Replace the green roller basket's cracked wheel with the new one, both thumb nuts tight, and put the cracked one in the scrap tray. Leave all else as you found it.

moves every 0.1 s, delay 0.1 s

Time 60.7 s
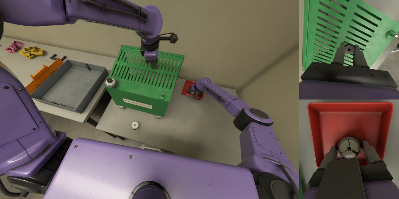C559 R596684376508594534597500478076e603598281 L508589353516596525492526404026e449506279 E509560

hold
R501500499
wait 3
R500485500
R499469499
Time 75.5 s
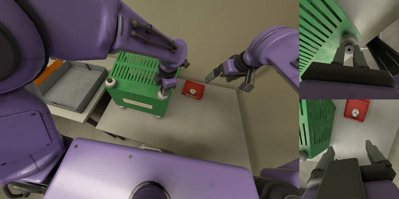C559 R580590329499595532600500503090e630569251 L518604321500600500530500405026e466507270 E509560

L500495499
L501497499
L501500499
L501503500
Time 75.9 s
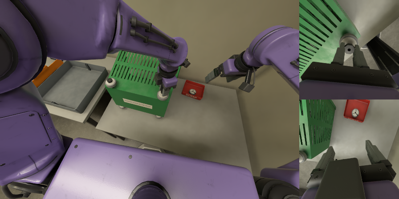C559 R580590329499595532600500503090e631569251 L518603320500600500530500405026e466506270 E509560

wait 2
L500501500
L500500501
L499499501
L498499502
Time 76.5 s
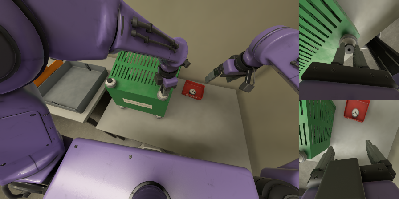C559 R580590329499595532600500503090e630569251 L518604320500600500530500405026e466507270 E509560

L497501501
L498503501
L499503500
hold
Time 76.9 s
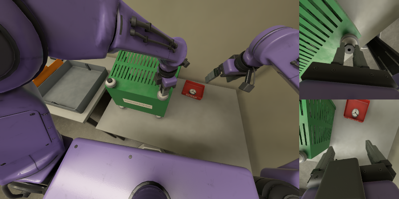C559 R580590329499595532600500503090e631569251 L518604321500600500530500405026e466506270 E509560

hold
L500500500
L500497500
L499496499
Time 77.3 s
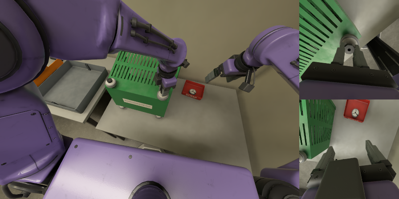C559 R580590329499595532600500503090e630569251 L518604321500600500530500405026e466507270 E509560

L499498498
L499501498
L500503498
L500503499
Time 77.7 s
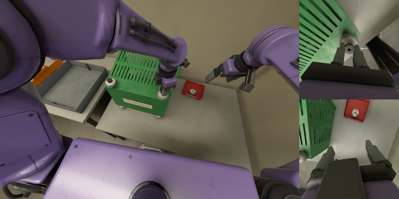C559 R580590329499595532600500503090e630569251 L518603320500600500530500405026e465506269 E509560

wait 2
L500501499
L500500500
L500499500
L500499501
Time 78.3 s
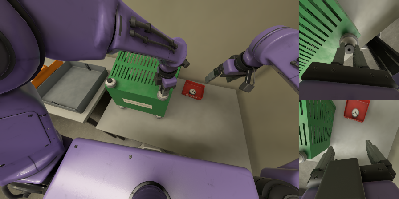C559 R580590329499595532600500503090e630569251 L518603320500600500530500405026e465506269 E509560

L499501501
L499503501
hold
hold
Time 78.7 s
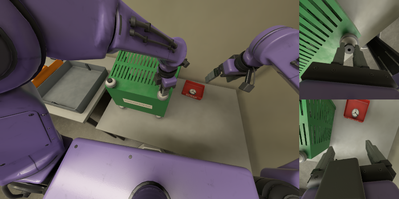C559 R580590329499595532600500503090e630569252 L518604321500600500530500405026e465506270 E509560

hold
L500501500
L500499500
L501499500
L502499501
L502501501
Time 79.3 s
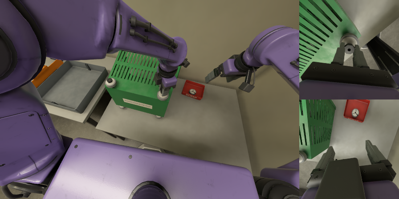C559 R580590329499595532600500503090e630569251 L518603321500600500530500405026e466506269 E509560

L501503500
L500503500
hold
hold
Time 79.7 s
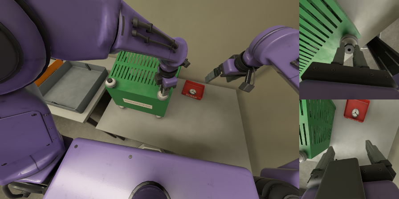C559 R580590329499595532600500503090e631569251 L518604321500600500530500405026e466507270 E509560

hold
hold
L500501500
L500502500
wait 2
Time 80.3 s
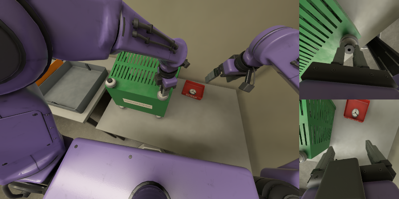C559 R580590329499595532600500503090e631569251 L518604321500600500530500405026e466507270 E509560

hold
L500502500
L500503500500504500500
L500503500500523500500e490501514
L500502500500546500500
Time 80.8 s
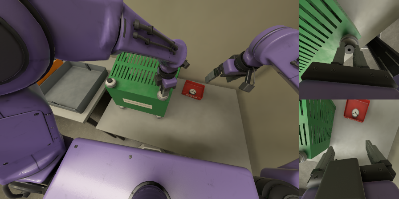C559 R580590329499595532600500503090e631569251 L518605321500600500529500404026e467507270 E509560

L500501500500562500500
L500501500500568500500e474506530
L500501500500569500500
L500501500500569500500
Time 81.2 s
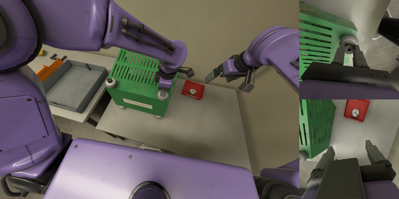C559 R580590329499595532600500503090e631569251 L518606321500600500467500406026e460508278 E509560

L500501500500569500500e475514531
L500501500500568500500
L500501499500568500500e475520532
L500501499500568500500
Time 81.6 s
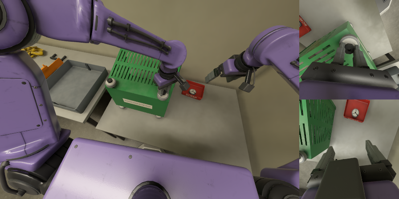C559 R580590329499595532600500503090e630569251 L518605321500600500407500462026e450512289 E509560

L500501499500569500500
L500501499500569500500e482525528
L500501499500569501500
L499501499500569501500e485528526
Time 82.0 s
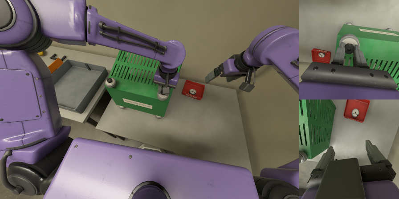C559 R580590329499595532600500503090e630569251 L518605321500600500410500543026e443519299 E509560

L499501500500569500500
L499501500500568500500e488530522
L499501500500568500500
R499500500 L499501500500568500500e492530518
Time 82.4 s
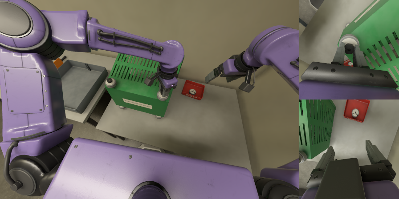C559 R580590329499595532600500503090e630569251 L518606321500600500472500596026e438529307 E509560

L499501500500569500500
L499501500501568500500e494532516
L499501500501568500500
L499501500500568500500
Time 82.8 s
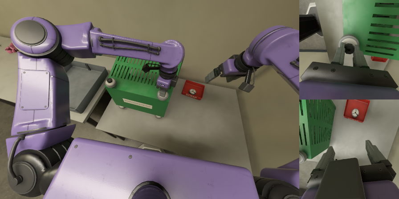C559 R580590329499595532600500503090e630569251 L518606321500600500553500585026e435539313 E509560

L500501501500569500500e498530511
L500501501500569500500
L500501501500568500500e499534510
L500501501500568500500
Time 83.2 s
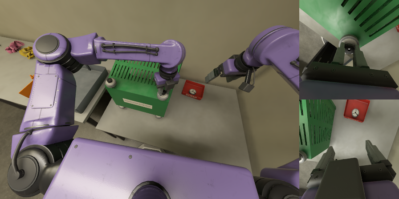C559 R580590329499595532600500503090e630569252 L518606321500600500598500518026e434549317 E509560

L500501501500568500500
L500501501500569499500e502529505
L500501501500569499500e504533505
L500501501500566499500
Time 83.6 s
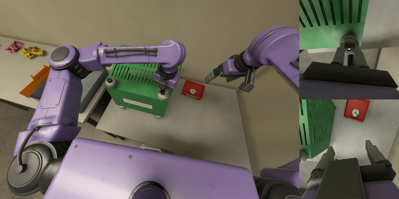C559 R580590329499595532600500503090e630569252 L518606321500600500579500439026e435559320 E509560

L501501501500550500500
L501501500500530500511
L501501500500513500500
hold
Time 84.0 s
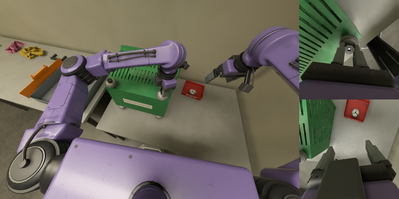C559 R580591329499595532600500503090e631569252 L518606321500600500526500403034e436568321 E509560

L500500500
L499499499500496500500
L499499499500478500500e498492499
L500500500500457500500
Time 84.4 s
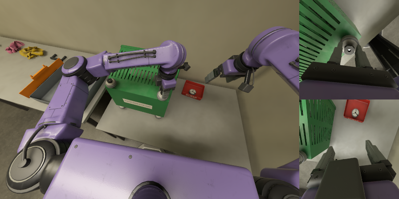C559 R580591329499595532600500503090e630569251 L518607321500600500523500403037e436568321 E509560

L500500500500441500500e495476497
L500499501500435500500
L500499500500434500500e497474496
L500500500500435500500
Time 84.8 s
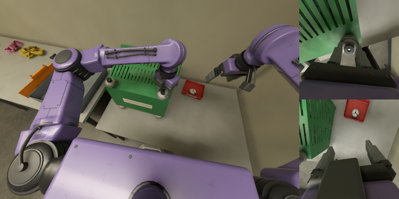C559 R580590329499595532600500503090e630568251 L518605321500600500574500433037e435560320 E509560

L500499499500435500500e499474494
L500500500500435500500
L500499500500435500500e500473492
L500499500500435500500
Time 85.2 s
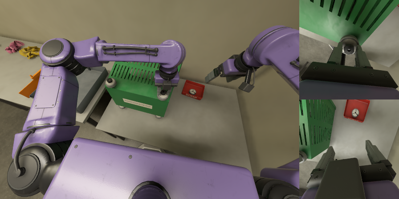C559 R580590329499595532600500503090e630569251 L518606321500600500600500507037e434551318 E509560

L500499500500435500500e502474490
L500500500500435500500
L500500499500435500500e504474488
L500499500500435500500
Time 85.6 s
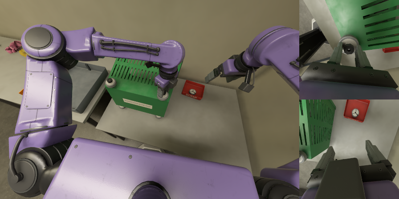C559 R580590329499595532600500503090e631569251 L518606321500600500564500577037e435541314 E509560

L500499499500435500500e507474485
L500499500500435500500
L500500500500435500500e509475483
L500499500500435500500
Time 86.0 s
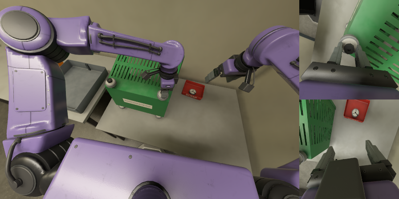C559 R580590329499595532600500503090e630569251 L518606321500600500490500599037e437531309 E509560

L499500500500435500500e512475481
L499499500500435500500
L500499500500435500500e514477478
L500499500500435500500
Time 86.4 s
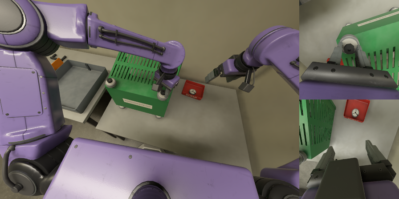C559 R580590329499595532600500503090e630569251 L518606321500600500422500562037e442522302 E509560

L500500500500435500500
L500500500500435500500e519481473
L500500500500435500500
L500499500500435499500
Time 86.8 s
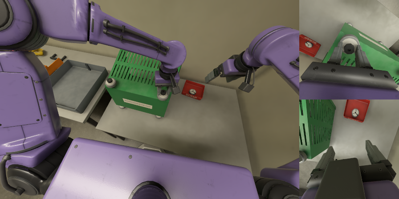C559 R580590329499595532600500503090e630569251 L518606321500600500401500487037e448514292 E509560

L499499500500435500500e521486472
L500499500500436500500
L500500499500436500500
L500500500500435500500e524493472
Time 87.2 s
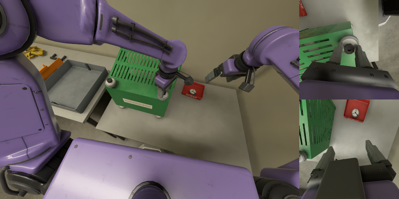C559 R580590329499595532600500503090e630569252 L518605321500600500440500420037e456509283 E509560

L500500500500435500500
L500499500500439500500
L500500500500458500500
L499500500500479500500
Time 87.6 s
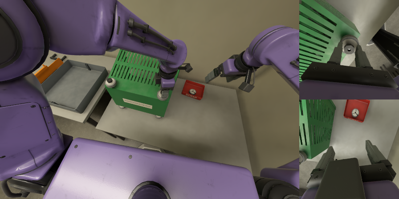C559 R580590329499595532600500503090e630569251 L518605321500600500515500401037e465507273 E509560

hold
L499500500500499500463
hold
hold
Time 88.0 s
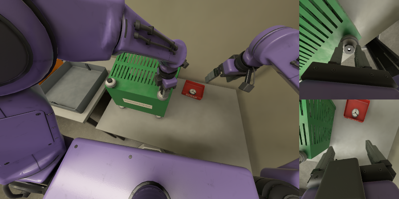C559 R580590329499595532600500503090e630569251 L518605321500600500533500406026e467507270 E509560

hold
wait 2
L500500500500524500500e489500512
L500500500500547500500
L500500500500565500500
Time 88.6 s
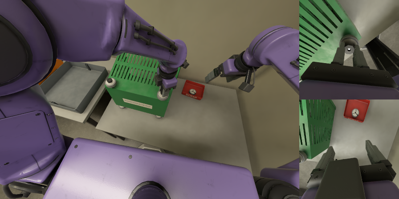C559 R580590329499595532600500503090e630569251 L518605321500600500529500404026e466507271 E509560

L500500500500568500500e473505529
L500500500500568500500
L500500500500568500500
L500500500500568500500e474512531
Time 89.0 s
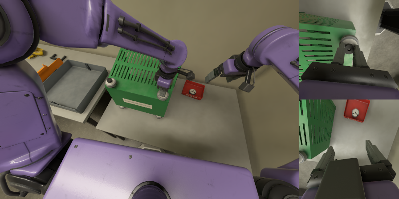C559 R580590329499595532600500503090e630569251 L518605321500600500450500413026e457509281 E509560

L500500500500569500500
L500500500500568499500
L500500500500568499500e477520529
L500500500500568500500
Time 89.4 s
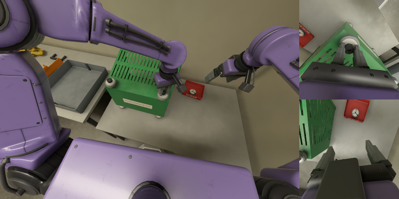C559 R580590329499595532600500503090e631569251 L518606321500600500402500479026e449513291 E509560

L500500500500568500500e479525528
L500500500499568500500
L500500500499568500500e483528525
L500500500500568500500
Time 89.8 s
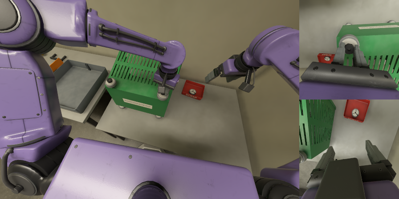C559 R580590329499595532600500503090e630569251 L518606321500600500419499558026e442521301 E509560

L500500500500568500500e487529522
L500500500500568500500
L500500500499568500500e491530519
L500500500500568500500
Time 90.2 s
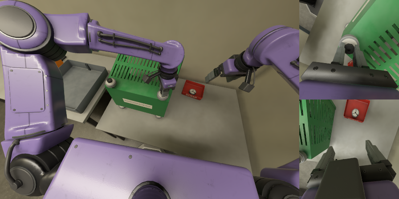C559 R580590329499595532600500503090e630569251 L518606321500600500489500599026e437531309 E509560

L500500500500568500500e494532516
L500500500500569500500
L500500500500569500500
L500500500500569500500e498529511
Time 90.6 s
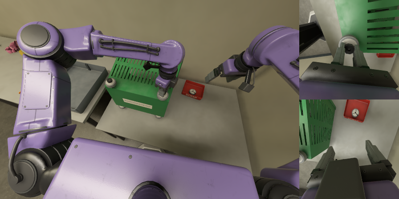C559 R580590329499595532600500503090e630569251 L518606321500600500566500575026e435542314 E509560

L500500500500568500500
L500500500500568500500e499530509
L500500500500568500500e501531508
L500500500500568500500
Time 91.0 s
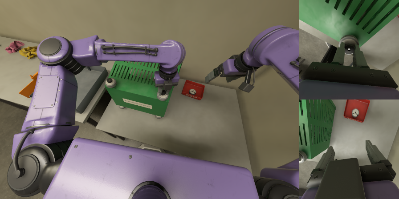C559 R580590329499595532600500503090e630569251 L518606321500600500600500500026e434552318 E509560

L500500500500568500500e504531506
L501500500500568500500
L501500500500566500500
L501500500500551500500e504521502
